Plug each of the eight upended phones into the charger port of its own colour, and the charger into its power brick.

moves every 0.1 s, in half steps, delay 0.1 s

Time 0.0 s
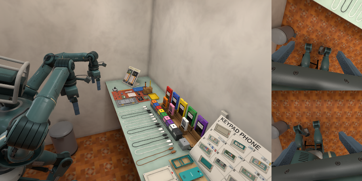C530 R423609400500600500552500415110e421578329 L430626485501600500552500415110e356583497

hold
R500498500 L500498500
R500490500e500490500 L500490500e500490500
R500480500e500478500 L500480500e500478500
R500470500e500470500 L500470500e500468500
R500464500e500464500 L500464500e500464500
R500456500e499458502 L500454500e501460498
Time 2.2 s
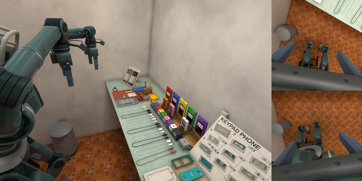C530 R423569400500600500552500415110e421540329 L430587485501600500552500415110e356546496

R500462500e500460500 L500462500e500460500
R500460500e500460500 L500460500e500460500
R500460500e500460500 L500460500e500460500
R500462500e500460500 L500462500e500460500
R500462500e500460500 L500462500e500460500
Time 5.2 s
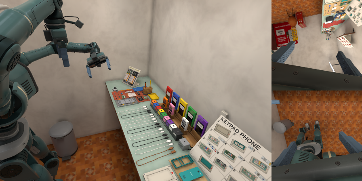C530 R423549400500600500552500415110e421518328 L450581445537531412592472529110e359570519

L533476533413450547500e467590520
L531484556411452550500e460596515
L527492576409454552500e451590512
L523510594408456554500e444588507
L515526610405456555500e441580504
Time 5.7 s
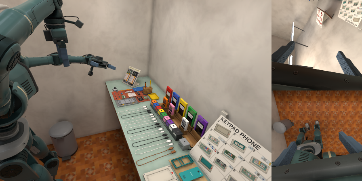C530 R423549400500600500552500415110e421519329 L458578462571486431563555555110e347594523

L507540620404458552500e434574499
L494558626405458550500e431568496
L481574627406458547500
L469586625409458545500
L456596620410456542500e425540489
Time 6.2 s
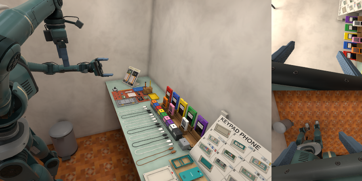C530 R423549400500600500552500415110e421519329 L455595497598488482511599493110e328612522

L441602615413454539500e423532489
L426606609414454537500e423524489
L412606600417452535500e422512491
L402604588424450534500
L394598574428450533500
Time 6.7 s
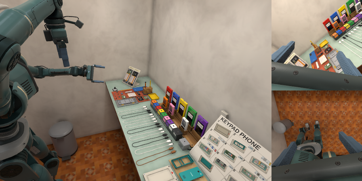C530 R423549400500600500552500415110e421519329 L433624526594525523501565424110e306616519

L385590562431448532500
L382576548436448530500e437474498
L390560534445454529500e447470500
L403544522454460528500e458466504
L415532511461466524500e466464505
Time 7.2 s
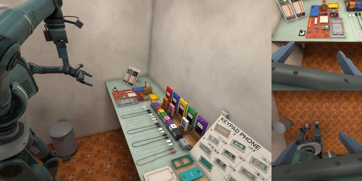C530 R423549400500600500552500415110e421519329 L405642537570563534526521406110e292611519

L427524503467470520500e473466505
L435516497473474520500e479470505
L446512495479480518500e484476503
L457508495483484513500
L466506494488488510500
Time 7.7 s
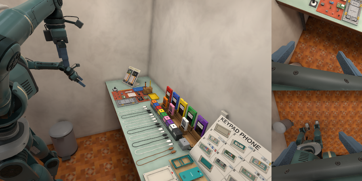C530 R423549400500600500552500415110e421519329 L385648537548583528549502413110e284600520

L476502495490492509500
L486500497493494506500
hold
hold
hold
hold
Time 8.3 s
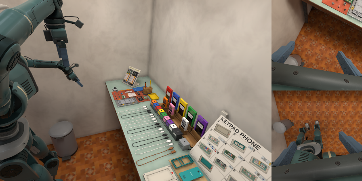C530 R423549400500600500552500415110e421519329 L382648536542587526553500415110e283598521

R499502504501500503500
R497504508503502503500
R497508509502502505500
R495510513504502508500e515510506
R495512519505504508500e519514507
R494514523507506511500e519514507
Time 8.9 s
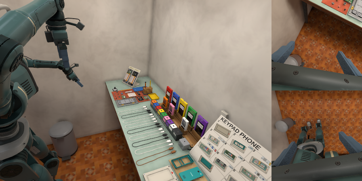C530 R422551402495600503551505414110e424521330 L382648536542587526553500415110e283598521

R489516524507508515500e521516508 L500500500
R486518527508508518500e525520507
R485520531510508519500e527522508
R484518532510510521500e529524508
R483518534510514525500e530528511
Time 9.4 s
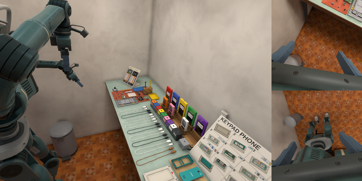C530 R419556410481598511542518411110e431526332 L382648536542587526553500415110e283598521

R481518535509516529500e533534510
R478516537508516531500e533538510
R476514536509518533500e533540510
R476510536508520537500e531544507
R478506537506522541500e531548507
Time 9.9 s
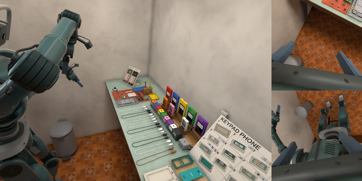C530 R413560420457587524520535408110e440536335 L382648536542587526553500415110e283598521

R479504539506524543500e531554507
R482500538502526546500e528556504
R485496535501528549500e526558505
R489492534500528553500e523562500
R496490533497530554500e520562499
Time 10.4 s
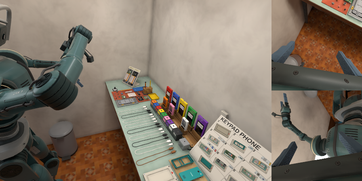C530 R408560429434565538485538409110e446548337 L382648536542587526553500415110e283598521

R503488531494530557500e517566495
R512484530492530561500e514572492
R521484529490530562500e510574491
R531486526487530565500e504568489
R539490523486530567500e500568483
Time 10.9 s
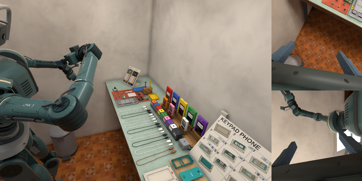C530 R411556439422522558442507419110e451570335 L382648536542587526553500415110e283598521

R548494520485530569500e494570481
R558498515483528570500e490566479
R568504512482528572500e484566473 L500500500
R576512509481528574500e480566473
R580522504482526577500e477560470
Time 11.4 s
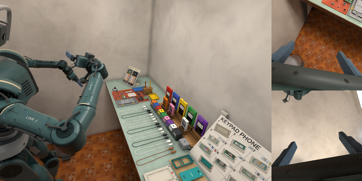C530 R427555443439484578436451441110e447589328 L382648536542587526553500415110e283598521

R585532499482526577500e473554469
R588542492483526575500e469550467
R588552486483526575500e466546464
R588560481485524575500e466540464
R586568474486524574500e464534465
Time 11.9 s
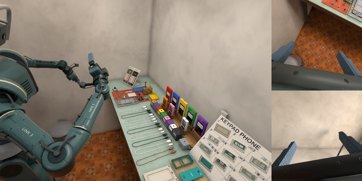C530 R448565442475469592472412462110e441600321 L382648536542587526553500415110e283598521

R582578468488526574500e462530465
R576584462488526572500e461524462
R569588457489526571500e462520465
R565592451490526567500
R556596446491528565500
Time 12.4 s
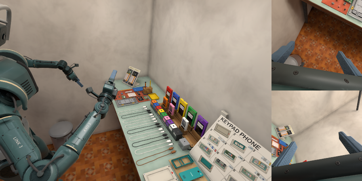C530 R470586432518478596531409473110e430607311 L382648536542587526553500415110e283598521

R547596443494528564500
R539596440495528560500
R534594438494530557500
R525592437493530555500e472490473
R515588435494528551500e475484474
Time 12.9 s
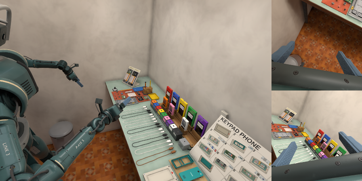C530 R483613416548504587570439464110e420609302 L382648536542587526553500415110e283598521

R511582434495530547500e475488476
R505580434495530543500e476490478
R500574436496528541500
R495568438494528538500
R492562440496528535500
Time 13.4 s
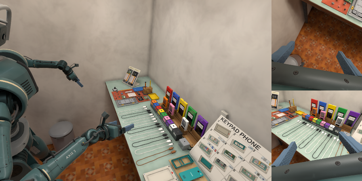C530 R486638397562536569578474443110e412604294 L382648536542587526553500415110e283598521

R489558443495526530500
R488552446496524528500e490482488
R488546451495522526500e494478487
R488542453494522523500e495482490
R485536458495520519500
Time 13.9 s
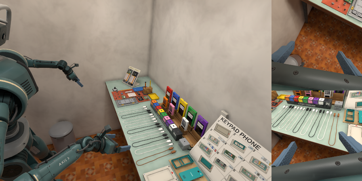C530 R483651383564555554569491428110e409601291 L382648536542587526553500415110e283598521

R484530462496518518500
R487526465496516516500
R490522471498514512500e500486496
R489518477497510509500e500488496
R490514481497508509500e499492497
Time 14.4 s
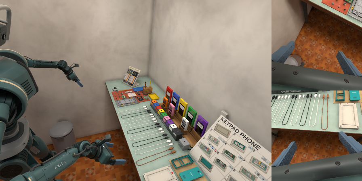C530 R479660372562567541556498417110e407598289 L382648536542587526553500415110e283598521

R492512486499508508500e499496497
R497508490
R498502495499502502500
R499500497
hold
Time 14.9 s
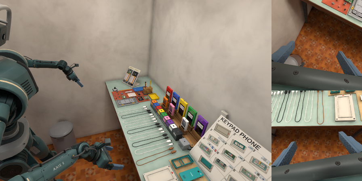C530 R478662369560571537553500415110e407597289 L382648536542587526553500415110e283598521

hold
hold
E506512
E520537
E535564
E542578
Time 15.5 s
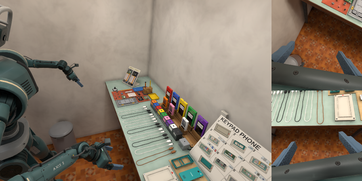C530 R478662369560571537552500415110e407597289 L382648536542587526553500415110e283598521

E538569
E524544
hold
hold
hold
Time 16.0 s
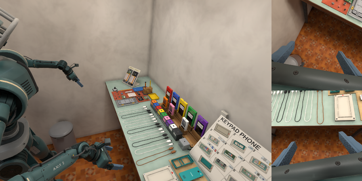C530 R478662369560571537552500415110e407597289 L382648536542587526553500415110e283598521

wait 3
B501500500
B507501498
B516503495
B526505491
B536507488
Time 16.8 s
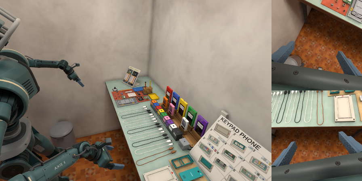C530 R480662370560571537552500415110e409597290 L385648538543587526552500415110e286598523

B544509486
B551510484
B557510481
B562511480
B564512479
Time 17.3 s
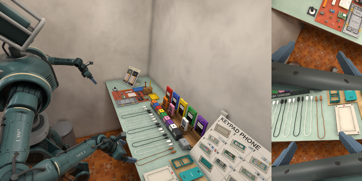C530 R497662379562571533547500412110e422597303 L412648552544587523547500412110e313598543

B566512479
B566511479
B564511479
B560511480
B555510482
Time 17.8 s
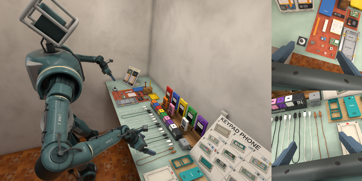C530 R525662391565571528539500408110e445597324 L456648570546587519539500408110e360598572

B549509484
B542508486
B534507489
B525505492
B515503495
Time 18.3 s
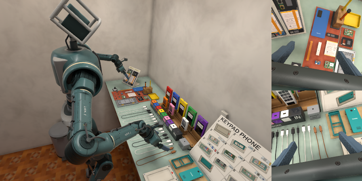C530 R543662397566571524534500406110e458597333 L483649580547587517534500406110e385598586

hold
hold
hold
hold
hold
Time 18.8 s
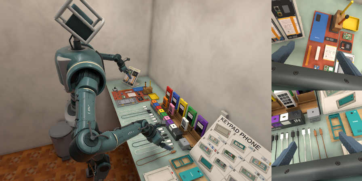C530 R544662397567571524533500406110e458597333 L486648580547587517533500406110e386598586

hold
hold
R499500508492492497500 L505502487506510500500
R497498520481480493500 L512506472516524503500
R494496536466464488500 L520510450528544506500
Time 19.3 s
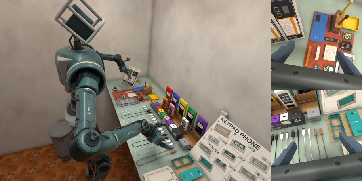C530 R544662398567571524538496407110e460596334 L486649578548586517528503404110e388601586

R491496550455450484500 L529514430538562507500
R490496558447442481500 L533516418543572509500
R487496561443440480460 L534518415547576510460
R486496563443440480460 L535518413549576511460
R489496562443440482460 L535518413549574511460
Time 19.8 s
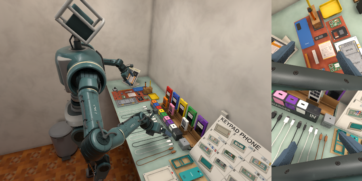C530 R542661411567571524568455442106e467600337 L494652561552584519473536411105e398611583

R489496562443438482460 L535516413552574510460
R489496562442438479460 L534516415552574510460
R488496564443438480460 L534518415553572512460
R488496564443438482460 L534518415553570512460
R489496562443438482460 L535516413555570513460
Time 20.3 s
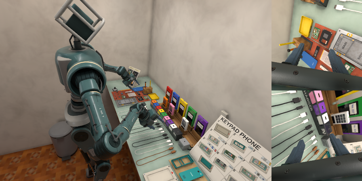C530 R538660431567571524566429526056e477614348 L505657534558579521423561483055e421623574

R489496562443438480464 L533516412555570513500
R489496562443438480500 L534516415555570513500
R489496562443440480500 L534518415557568514500
R489496562442440479500 L534518415559568512500
R487496561443438482500 L533520418557566512500
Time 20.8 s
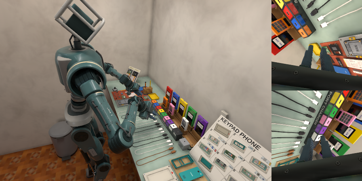C530 R535659448567571523519453586016e488620362 L514662510563574523432538563020e444623561

R487496561445440483500 L531530437551558512500
R489496555449446482500 L525542458543548511500
R494496542462458487500 L519554481529532508500e525494477
R497498527475474491500 L516560497513516505500e509502486
R498500512489488496500 L511548504504506501500
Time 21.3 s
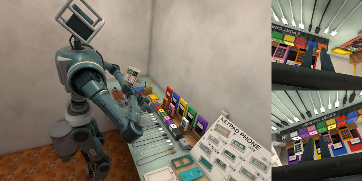C530 R532658462567571523470497595016e497620374 L522673498566571524466501594020e454621553

R499500504 L506530502
L502514501
hold
hold
L506514500
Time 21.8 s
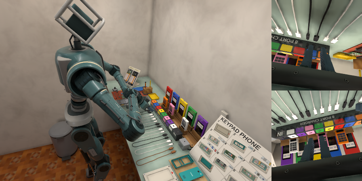C530 R532658463567570523467500594016e498620375 L523679498567571523467500594020e454622552

L513526500
L516534502
L519536500
L518530502
L517522506
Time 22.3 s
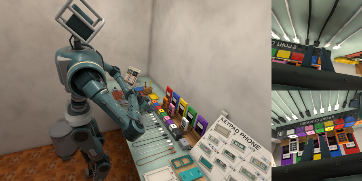C530 R532658463567570523467500595016e498620374 L527686499567571523467500594020e455625548

L513516505
L510512501
L506506502
hold
hold
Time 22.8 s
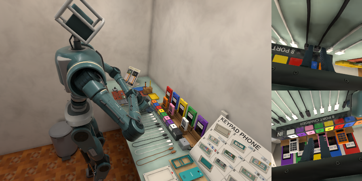C530 R532658463567570523467500595016e498620374 L529689499567571523467500594020e455625547

L504502501500500500480
hold
hold
hold
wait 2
L498492506
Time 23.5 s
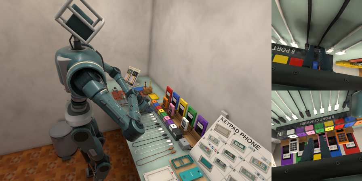C530 R532658463567570523467500595016e498620374 L530689499567571523467500594015e455625547

R499502504 L494480511
R492506516 L486462521
R483512536 L477452536
R468524567 L462450559
R457536591 L450452576
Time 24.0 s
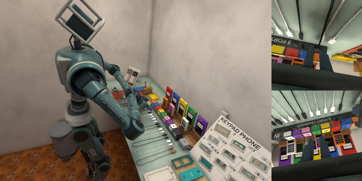C530 R528661471567570523467500595016e498625383 L524679508567571523467500594015e451620558

R458544595 L441456587
R466550584 L440458591
R485558554 L441460587500500500500
R501560528 L444462580
R507548511500500500500 L459472562
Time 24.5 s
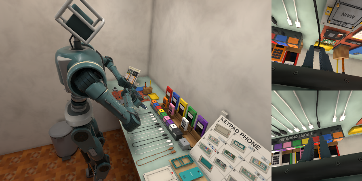C530 R522674489567570523468500595016e495633401 L510669529567571523467500595015e435611576

R508532503 L476484538
R504516499 L490492518
L496498505
hold
L500502500
R504502501500502500500
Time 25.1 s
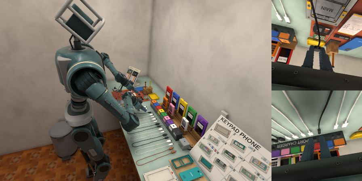C530 R523679490567570523468500595016e493634402 L505666537567571523467500594015e426605583

R510510508500506500500
R518520515500510500500
R526530522500512500500
R532534524500514500500
R527530518502510501500
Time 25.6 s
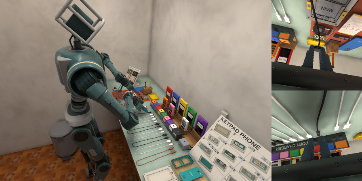C530 R527684493569571518474500597016e492635408 L505666537567571523467500594015e426605583

R522524510
R518518504
R512512502500500500500
R506506502
R506506502500500500485
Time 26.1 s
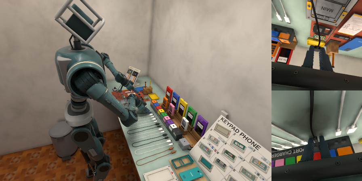C530 R532689496569571516479499598015e491636413 L505665537567571523467500594015e426605583

hold
hold
hold
hold
hold
R500488494 L511486500
